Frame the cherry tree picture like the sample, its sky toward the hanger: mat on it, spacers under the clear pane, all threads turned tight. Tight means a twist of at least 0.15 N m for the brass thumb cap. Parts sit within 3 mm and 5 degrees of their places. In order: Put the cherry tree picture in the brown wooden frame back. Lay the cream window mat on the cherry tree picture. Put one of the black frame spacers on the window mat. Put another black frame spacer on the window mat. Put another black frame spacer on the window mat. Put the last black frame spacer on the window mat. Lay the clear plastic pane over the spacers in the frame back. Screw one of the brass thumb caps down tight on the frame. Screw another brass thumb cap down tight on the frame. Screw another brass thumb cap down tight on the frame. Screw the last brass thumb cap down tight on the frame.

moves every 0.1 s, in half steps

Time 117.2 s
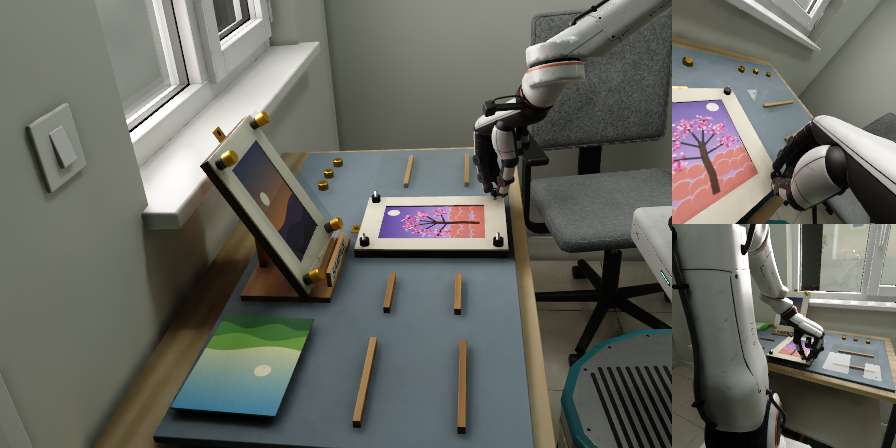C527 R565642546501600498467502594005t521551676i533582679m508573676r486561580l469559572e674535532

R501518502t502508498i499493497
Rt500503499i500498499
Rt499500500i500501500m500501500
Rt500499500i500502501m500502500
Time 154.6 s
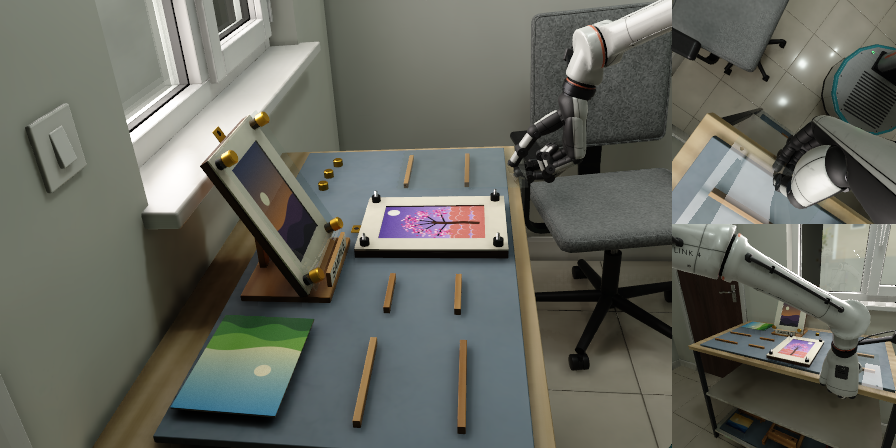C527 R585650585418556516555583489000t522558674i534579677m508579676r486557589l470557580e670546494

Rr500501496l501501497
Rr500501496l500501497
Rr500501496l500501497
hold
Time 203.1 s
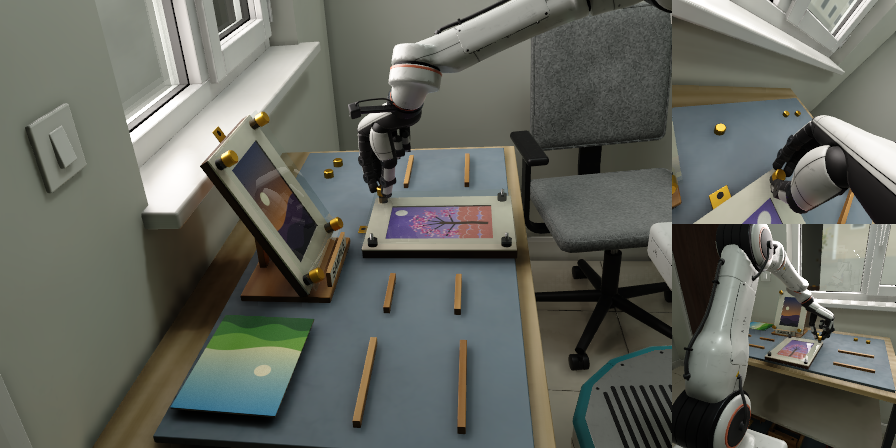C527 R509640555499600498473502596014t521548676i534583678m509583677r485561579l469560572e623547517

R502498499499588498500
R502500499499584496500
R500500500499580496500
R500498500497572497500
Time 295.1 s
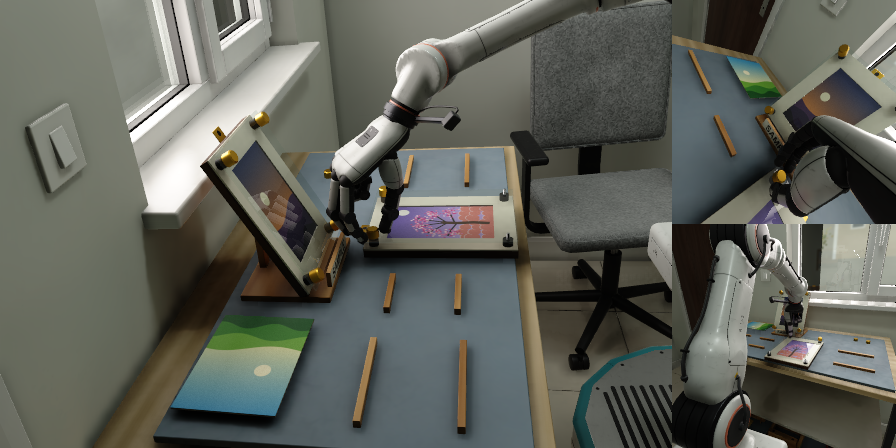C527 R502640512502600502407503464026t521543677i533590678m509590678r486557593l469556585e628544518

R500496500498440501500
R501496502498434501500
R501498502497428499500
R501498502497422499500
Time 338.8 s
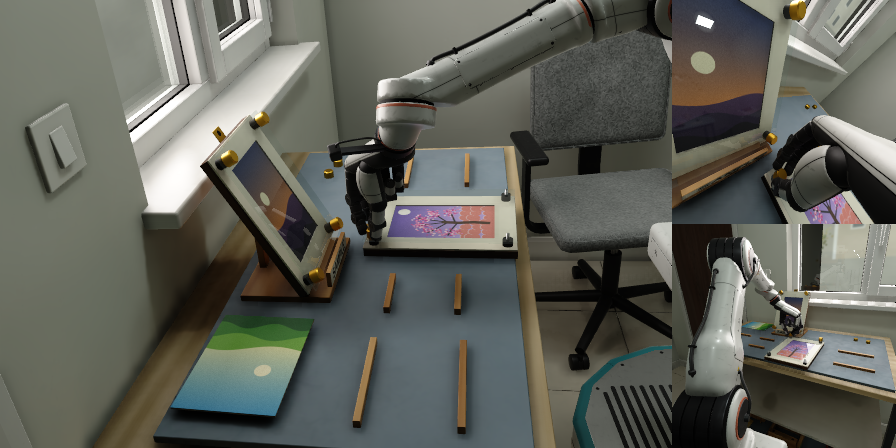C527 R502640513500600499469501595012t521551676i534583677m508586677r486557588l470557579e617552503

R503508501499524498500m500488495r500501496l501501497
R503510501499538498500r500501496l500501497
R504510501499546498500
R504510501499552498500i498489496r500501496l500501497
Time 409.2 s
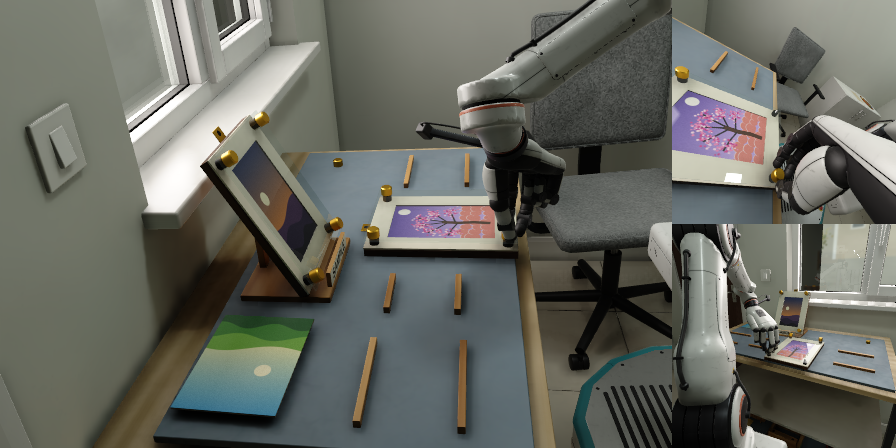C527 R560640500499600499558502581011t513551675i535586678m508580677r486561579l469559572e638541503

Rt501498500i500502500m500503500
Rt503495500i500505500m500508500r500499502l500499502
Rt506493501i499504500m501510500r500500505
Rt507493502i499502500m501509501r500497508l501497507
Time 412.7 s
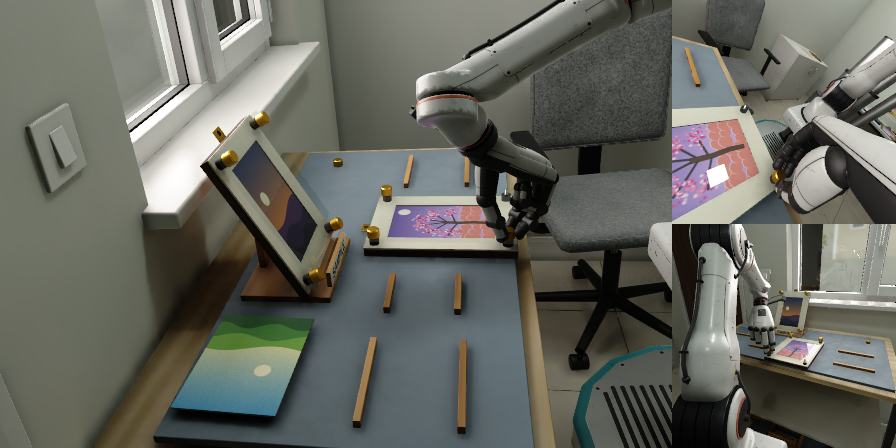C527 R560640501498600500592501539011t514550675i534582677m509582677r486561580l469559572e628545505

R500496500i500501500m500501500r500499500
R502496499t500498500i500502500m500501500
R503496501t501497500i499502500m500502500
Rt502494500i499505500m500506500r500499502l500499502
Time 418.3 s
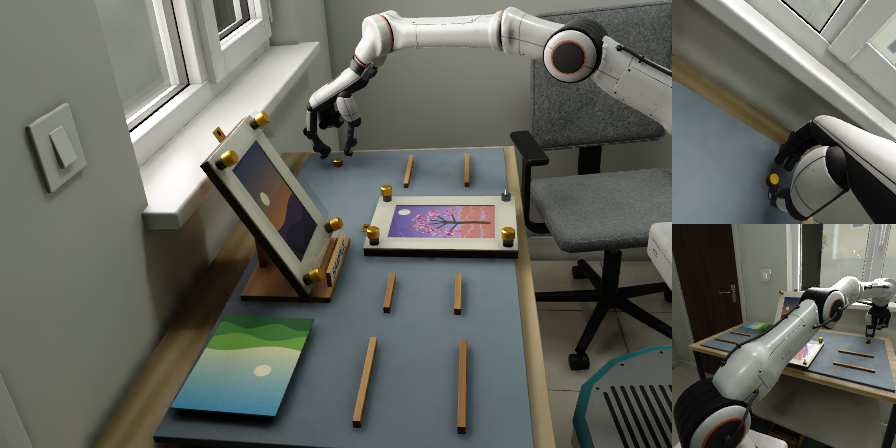C527 R486645620502600499404502527036t521538676i534595678m509595678r486557594l470556584e604582558

R501522497
R501516497
R501510497
hold
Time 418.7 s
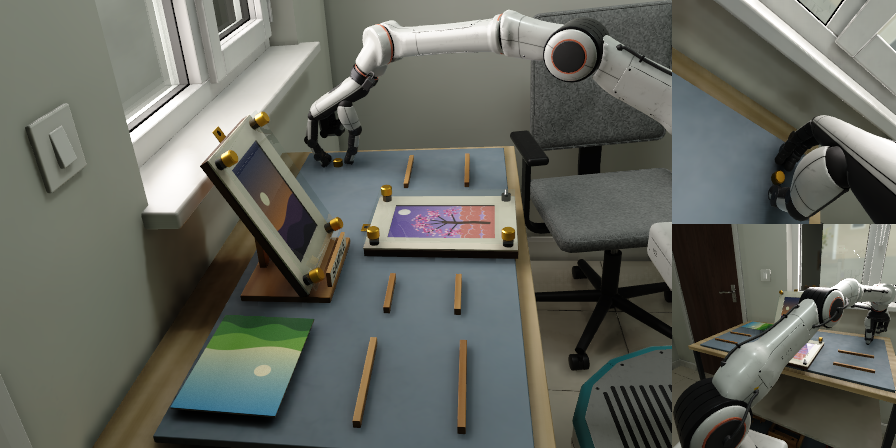C527 R486649620502600500404502527036t521538676i534595678m509595678r486557594l470556584e604582558

R502498499
hold
Rt500504500i500495500m500495500
hold
Rt500504500i500494500
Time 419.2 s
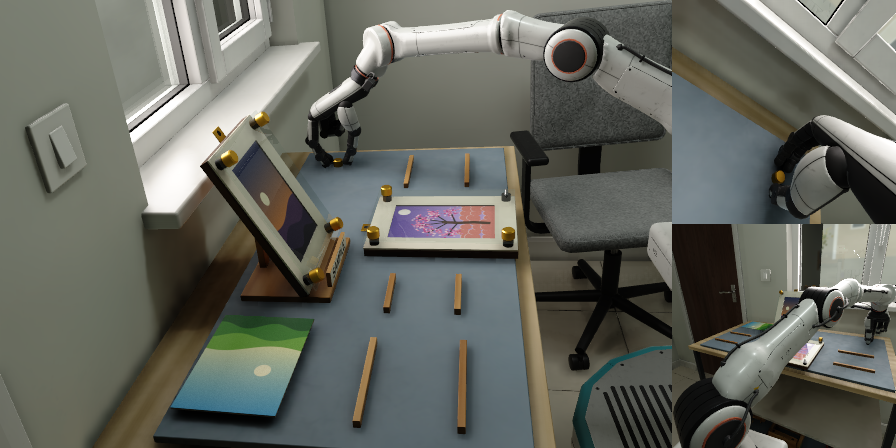C527 R486649620502600500404502527028t521541676i534591678m509591678r486557594l470556584e604582558

Rt500504500i500494500m500495500
Ri500494499
Rt500503500i500493499m500495500
Rt499500500i500494500m500495500
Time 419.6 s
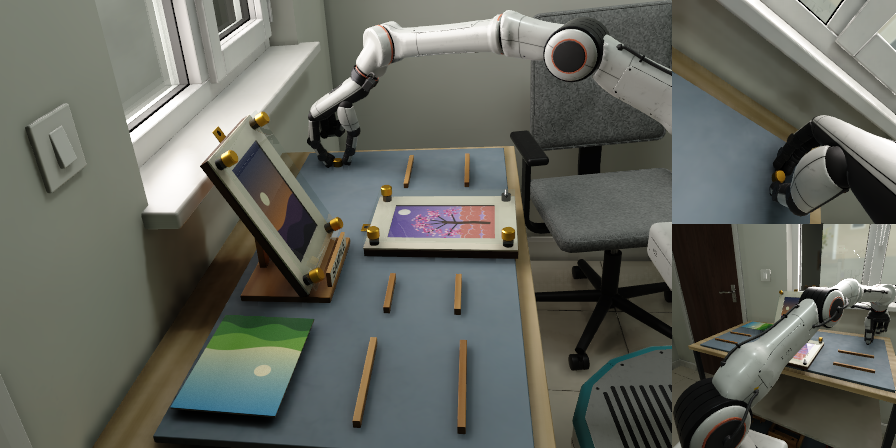C527 R486649620502600500404502527019t522545676i534584678m509585678r486557594l470556584e604582558

Rt500498500m500495500
Rt500498500i499495500m500495500
Ri499493500m500495500
Rm500498500
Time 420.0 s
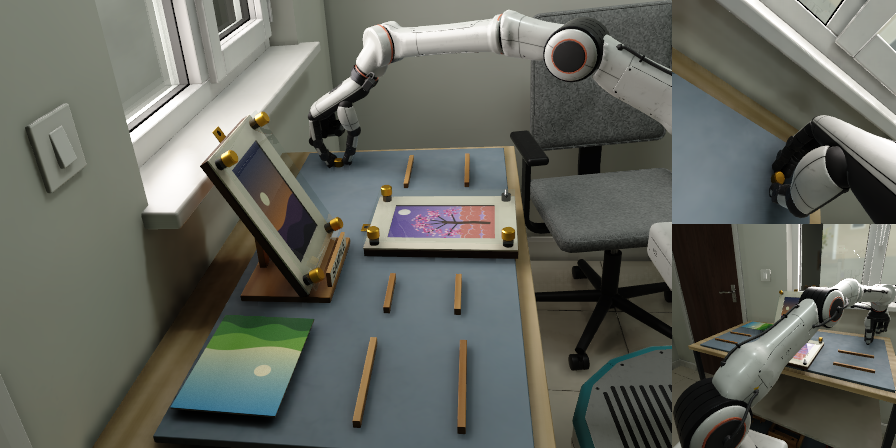C527 R486649620502600500404502527017t521542677i534579679m509580678r486557594l470556584e604582558

Rm500501500
Rt501508499i499497499m500498499r500500499
Rt501514497i499495497m499495497r500500496l500500497
Rt502518495i498493496m499492496l501500496
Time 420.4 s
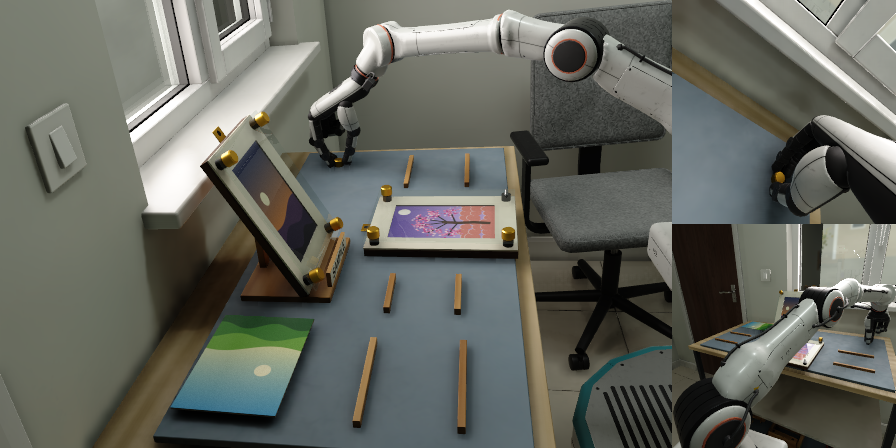C527 R486649620502600500404502527014t521544677i534579679m509580678r486557591l470556583e604582558

Rt501516496m499493497r500500496
Ri498490497m500492497r500500496l501501496
Rr500500496
Rr500501496l500501497
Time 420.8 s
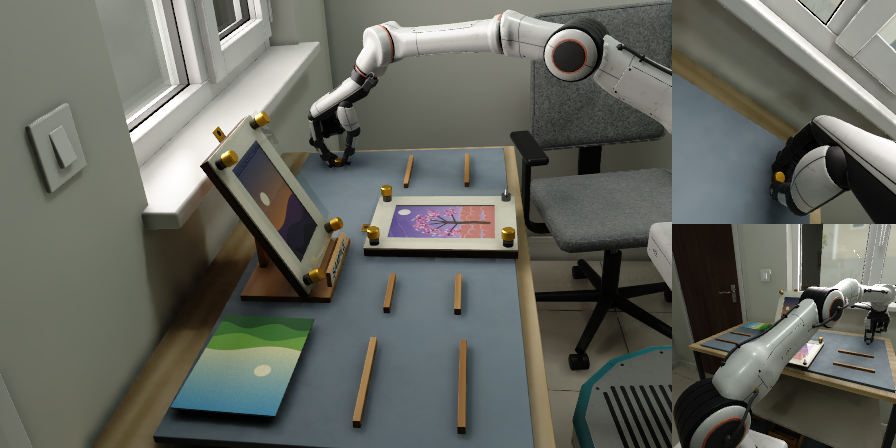C527 R486649620502600500404502527013t521544677i534578679m509579678r486557587l470557578e604582558

Rt501516496i498491497r500501496l500501497
hold
R502492499r499501496l500501497
R502480499
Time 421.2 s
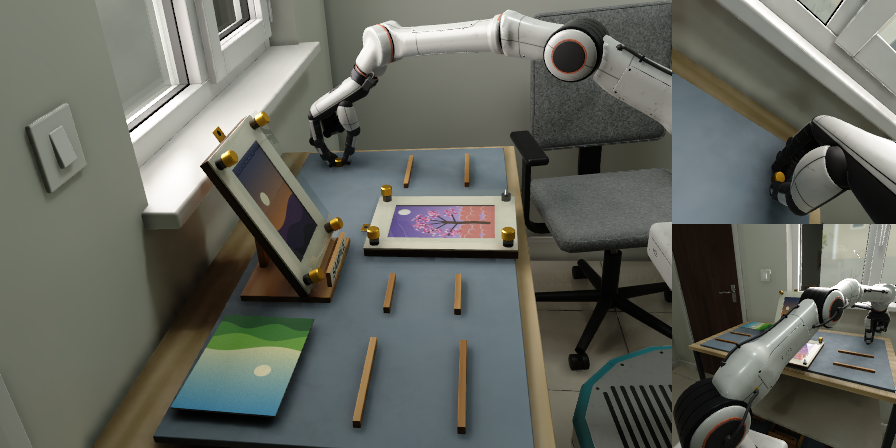C527 R486648620502600500404502527013t521544677i534578679m509579678r486558582l470558574e604582558

R502456499
R503426497r500502498l500501498
R508410493500496500500
R517414483500490500500
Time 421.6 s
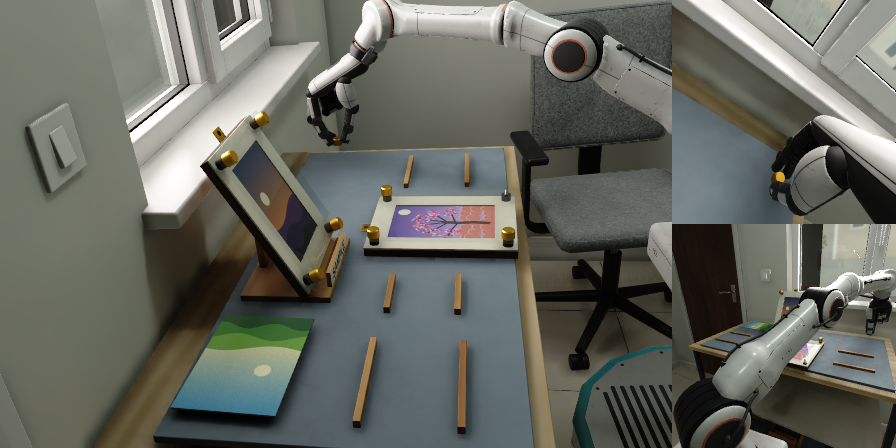C527 R487633619501600500403501525013t521544677i534578679m509579678r486560580l469559572e604582558

R530440472500482500500r499502499
R545468459500474500500
R553490453499468498500
R561498446499464498500
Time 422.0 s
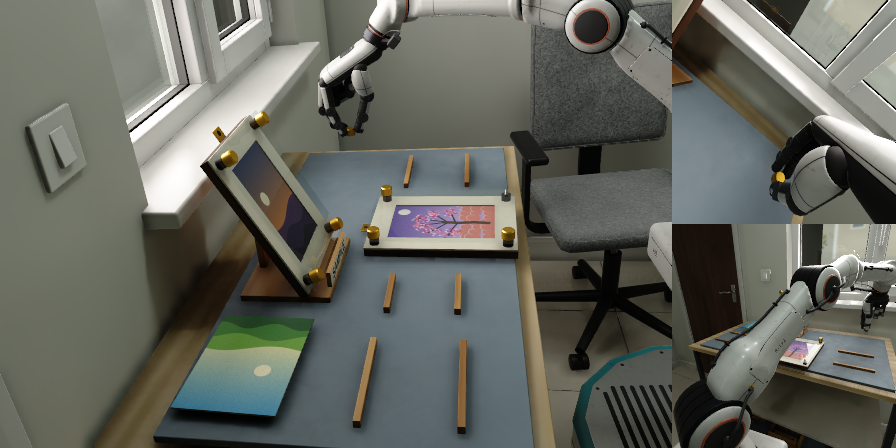C527 R496627611502600501400501505013t521544677i534578679m509579678r485561579l469559572e612569554

R573500436497456499500
R580498427497450499500
R580498427497450499500
R580498427497450499500
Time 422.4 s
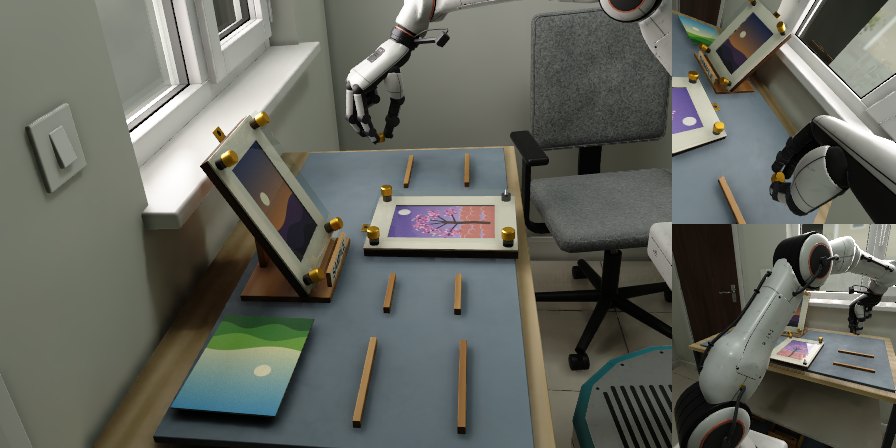C527 R513627596500600502405501469013t521544677i534578679m509579678r485561579l469559572e624555548

R582498426497450497500
R579498425499450496500
R579498425499448496500
R580498427496448495500
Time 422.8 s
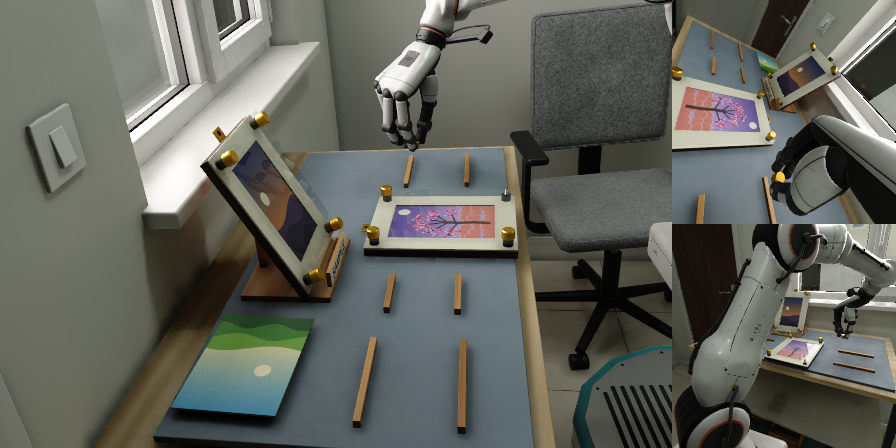C527 R530627580499600503424501436013t521544677i534578679m509579678r485561579l469559572e633547541

R582500426496448495500
R582500426496450495500
R581498424498448494500
R582498426498448494500
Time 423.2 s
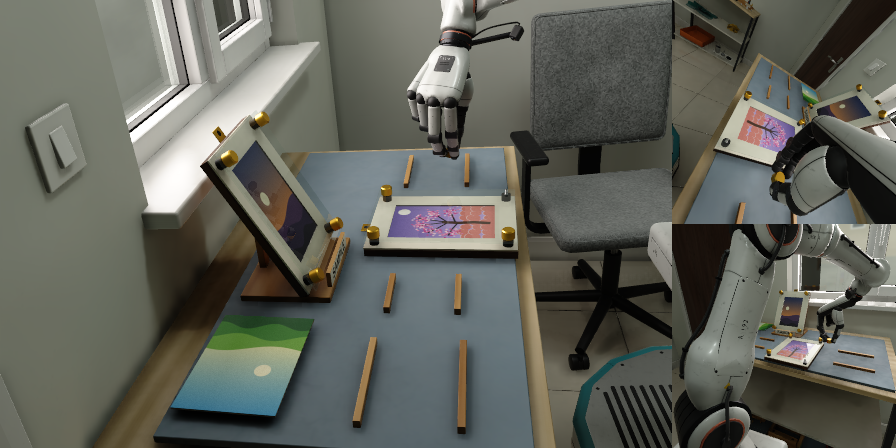C527 R548627564499600503454502411013t521544677i534578679m509579678r485561579l469559572e640542535

R580498427498450494500
R579500429496452495500
R577500430496452495500
R564500441498458494500
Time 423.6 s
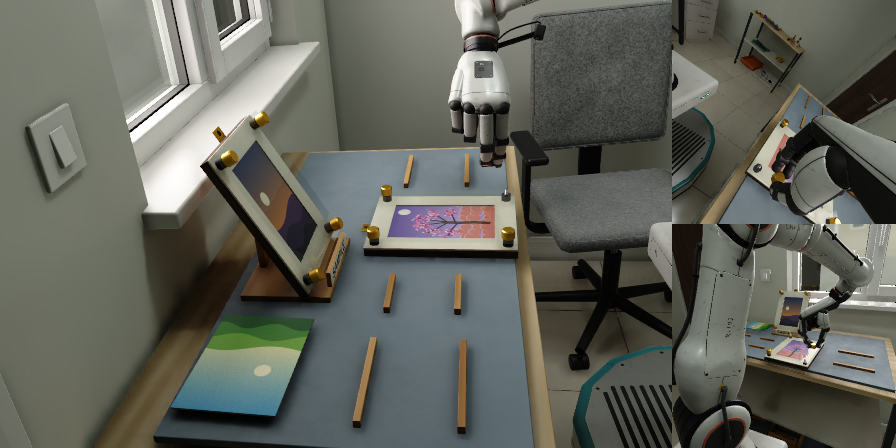C527 R565627549498600503487502401013t521544677i534578679m509579678r485561579l469559572e648538527

R545500459498472494500
R527506475498484494500
R512512492499492496500
R502512499
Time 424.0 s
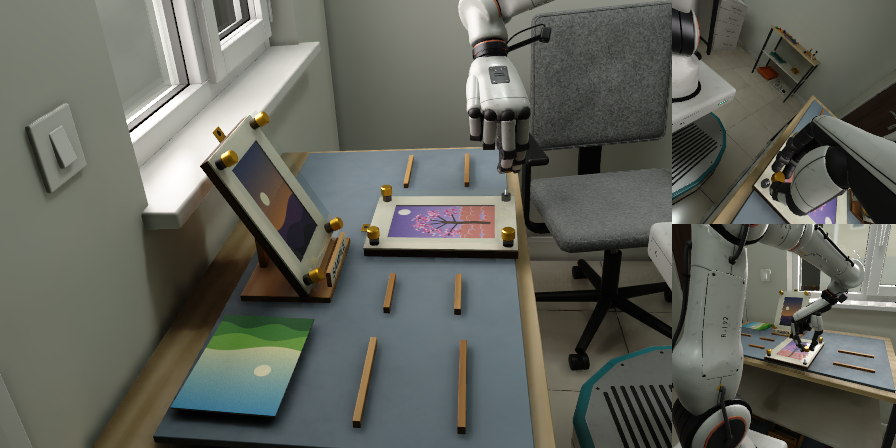C527 R570629545499600502499502400013t521544677i534578679m509579678r485561579l469559572e651537524

Rm499493498
hold
hold
R501514497
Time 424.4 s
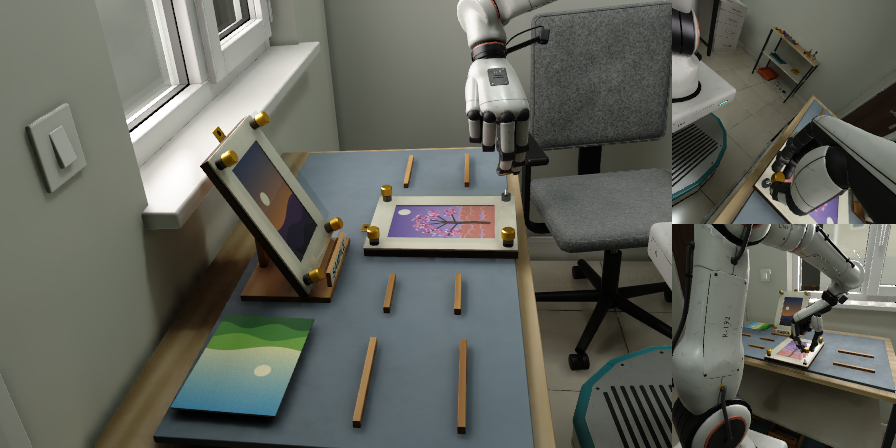C527 R569630544500600502499502400013t521544677i534578679m508579679r485561579l469559572e650537525

R500530494
R499536492
R500532494
R501524496
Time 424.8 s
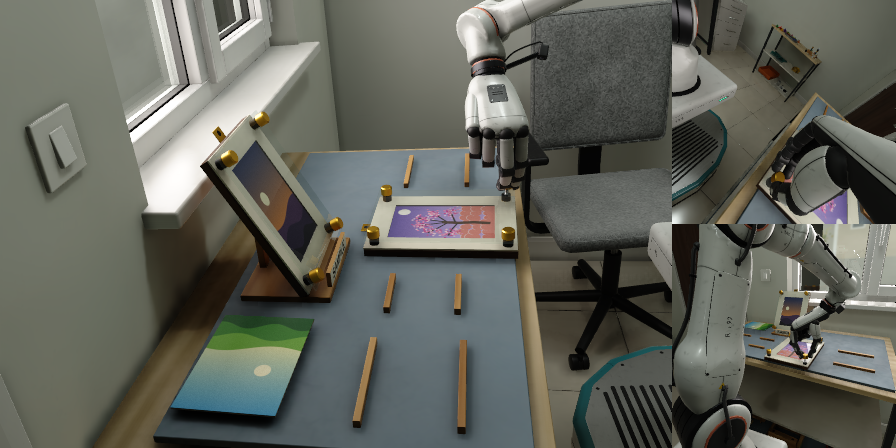C527 R569637543501600502499502400013t521544677i534578679m508579679r485561579l469559572e648538526

R501514497
R502510499
R502510499
hold
hold
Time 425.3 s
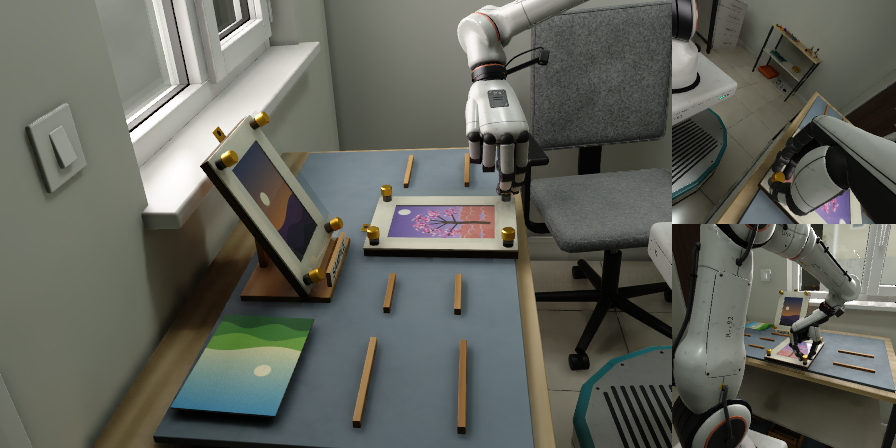C527 R569639543500600502498502400013t521544677i534578679m508578678r485561579l469559572e648538526

R502500499
R500494500
R499496498
R497500499
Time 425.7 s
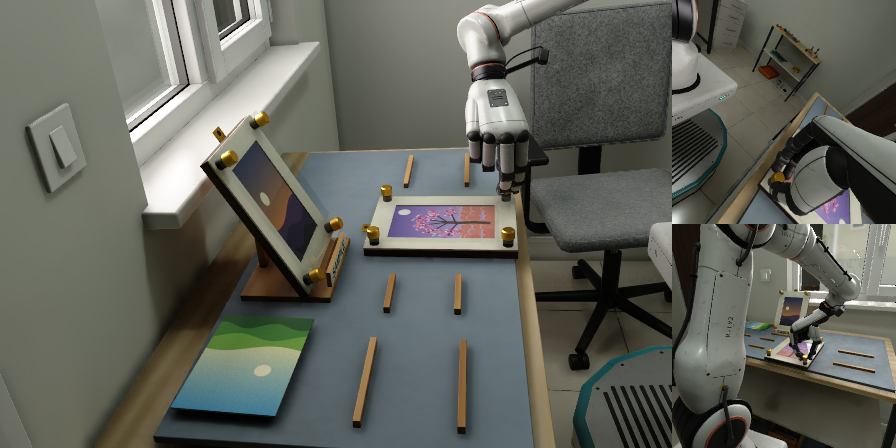C527 R569639543500600502499502400013t522544677i534578679m508578678r485561579l469559572e648538526

R497504499
R497508499
R499508498
Rt499516495
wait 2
R497500499
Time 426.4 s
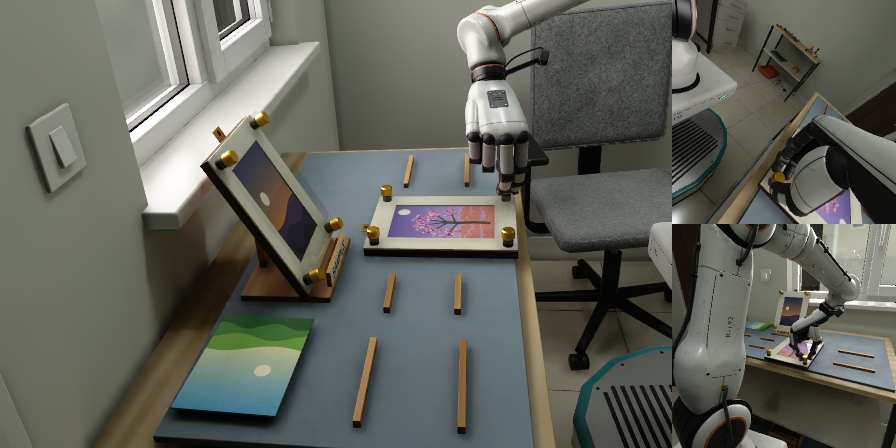C527 R569639543500600502498502400012t522544677i534578678m508577678r485561579l469559572e648538526

R499492498
R502494499
R504498501
R504504501
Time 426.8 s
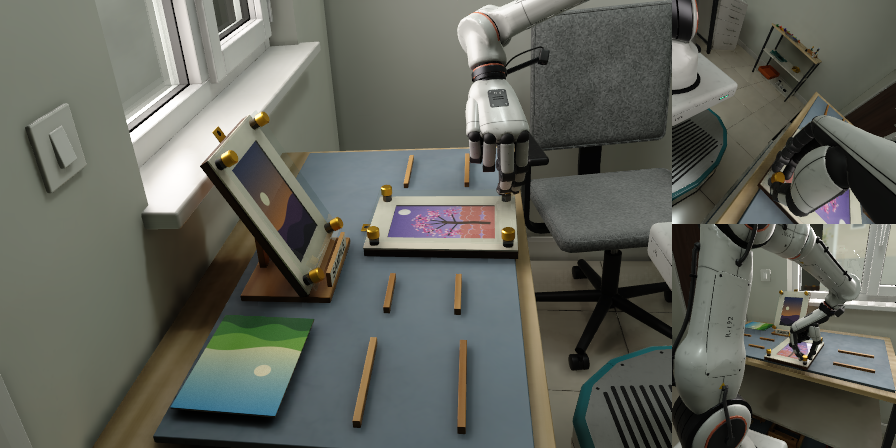C527 R569639543500600502499502400013t521544676i534578679m508578678r485561579l469559572e648538526

R504508501
hold
hold
R503500501
R503494501
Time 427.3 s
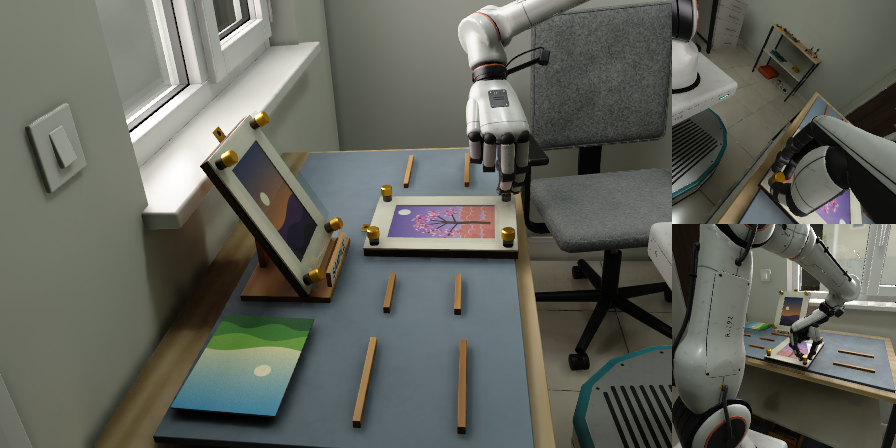C527 R569639543500600502499502400013t520544676i534578678m508578678r485561579l469559572e648538526

R501496502
R499498503
R499504503
R499508503500500500500
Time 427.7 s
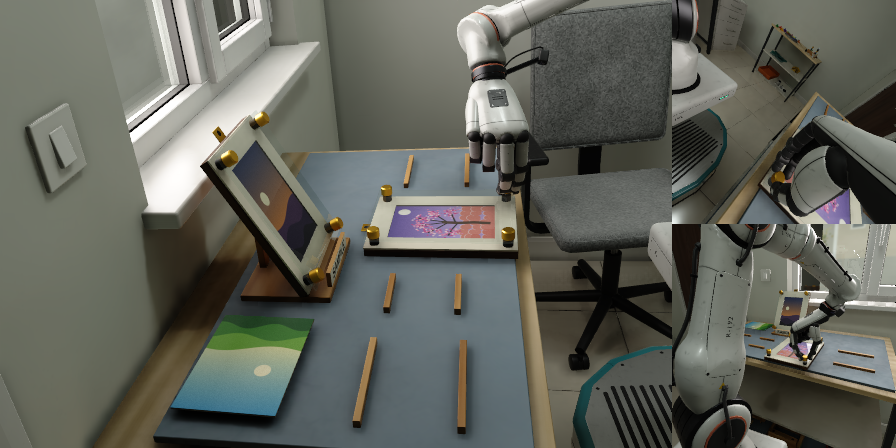C527 R569639543500600502499502400012t520545676i534578679m508578678r485561579l469559572e648538526

hold
hold
R501504502500538500500
R499502503500578500500
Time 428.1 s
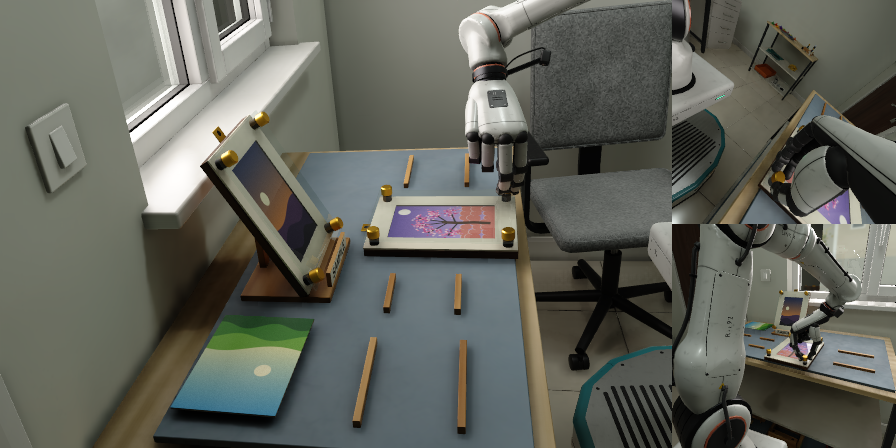C527 R569639543501600501488501401012t520545676i534578679m508578678r485561579l469559572e650537525

R499502503501594502500
R499502503501594502500t503515496m500493496
R499502503501590502500
R501502504503588503500
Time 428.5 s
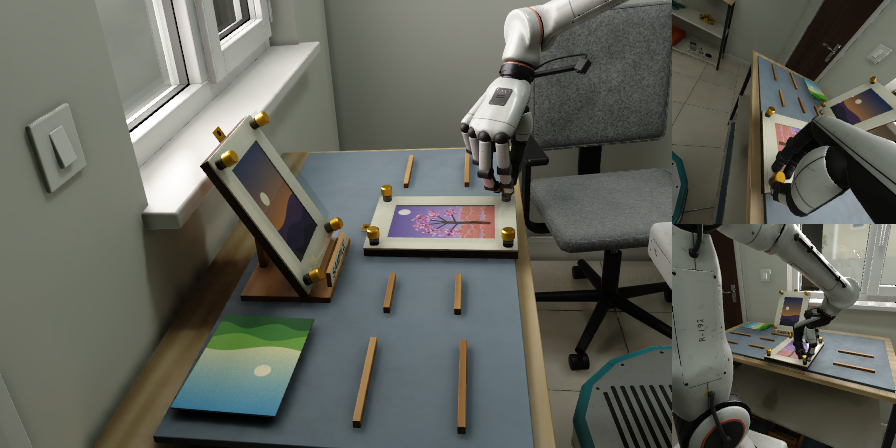C527 R569639543503600500427502432012t520545676i534578679m508578678r485561579l469559572e666534516

R501502504503580503500
R501500504503574503500
R501500504503564503500
R503502503503556501500
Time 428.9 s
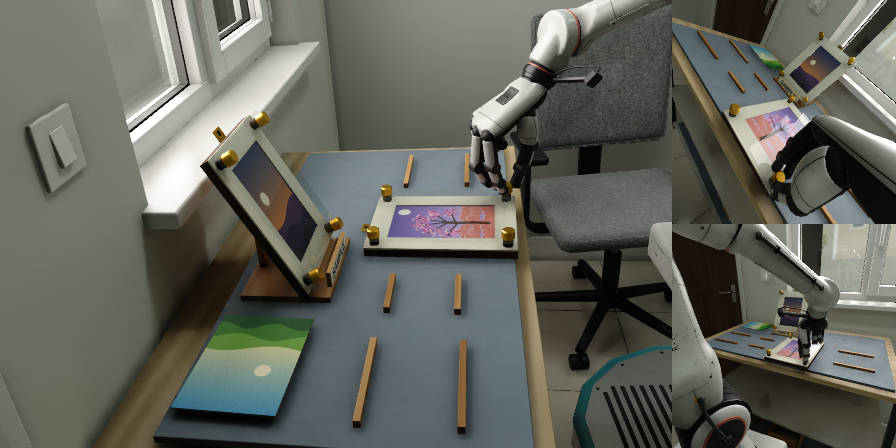C527 R569639544503600499402503480012t520545676i534578679m508579678r485561579l469559572e681535506

R503502503503550501500
R503502501503546501500
R503502501503540501500
R503502501502538499500i497490496
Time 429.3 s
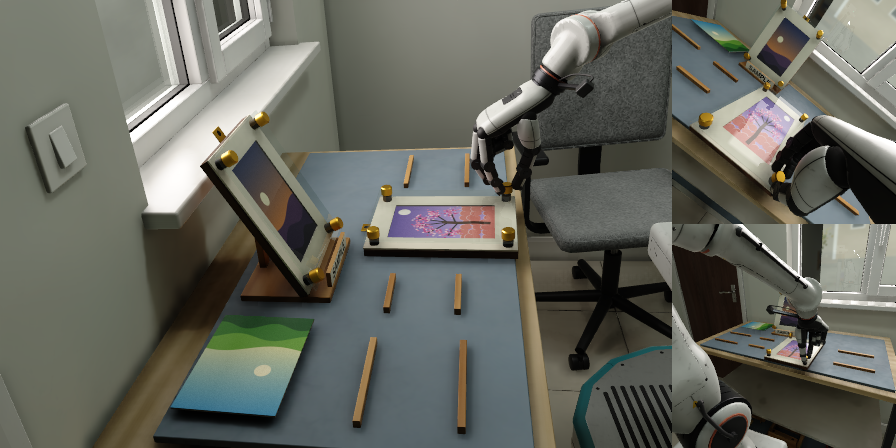C527 R569639544502600499401502515012t520545676i534578679m508579678r485561579l469559572e689537504

R503502501502536499500
R503502501502534499500
R503502501502536499500
R503502501500538500500
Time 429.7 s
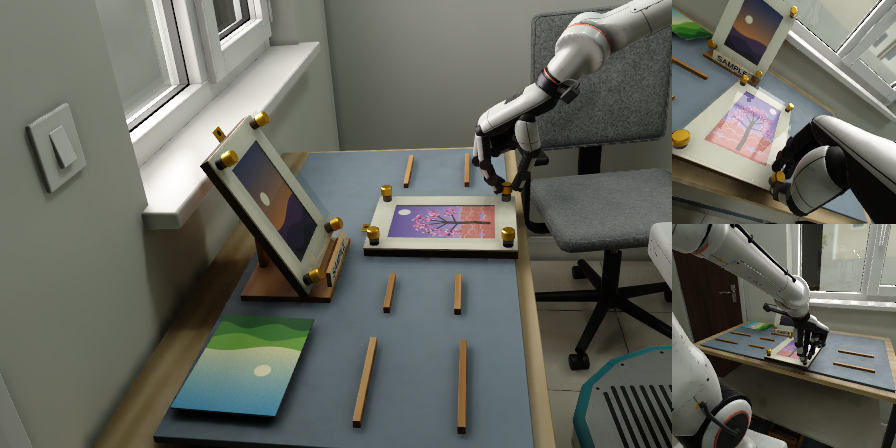C527 R569639544502600499409502542012t520545676i534579678m508579678r485561579l469559572e692538506

R503502503500540500500
R503502501502542499500
R503502501501548497500
R503502503501558497500
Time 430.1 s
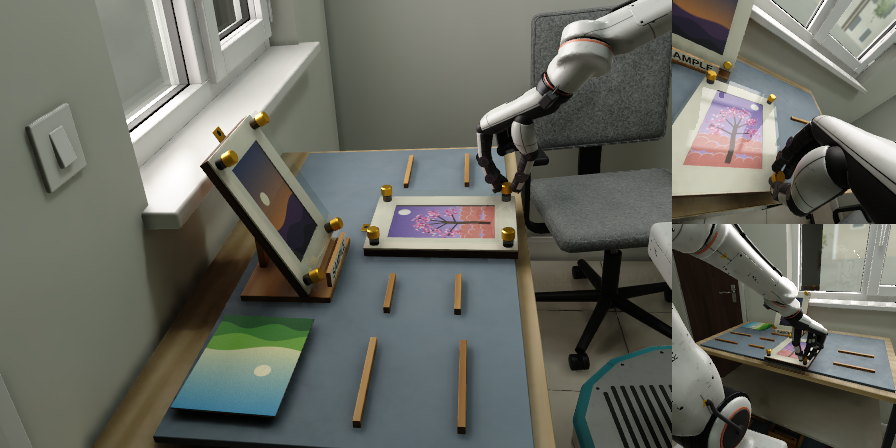C527 R569639544501600498427502568012t521545676i534579678m508579678r485561579l469559572e691537509

R505502502501568497500
R504502501501578497500
R504502501499588498500
R504502501499592498500
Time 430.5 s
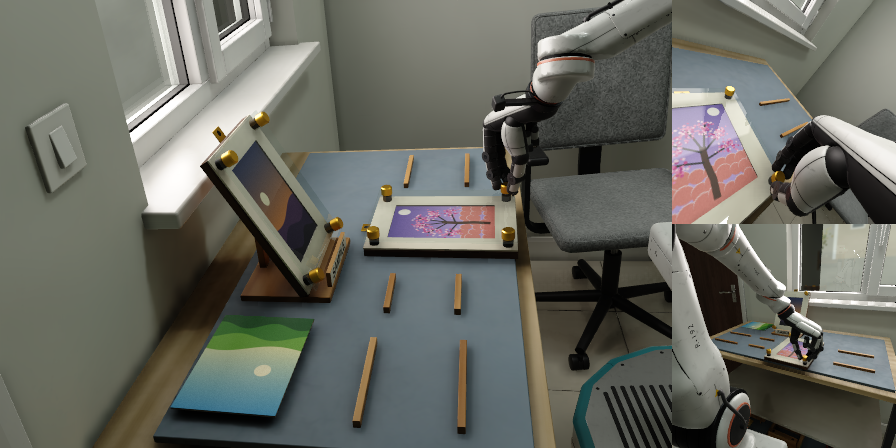C527 R569639544499600498477502597013t521545676i534579679m508579678r485561579l469559572e678535513

R504502501499594496500
R504502499499594496500
R504502499499594496500
R504502499499592496500
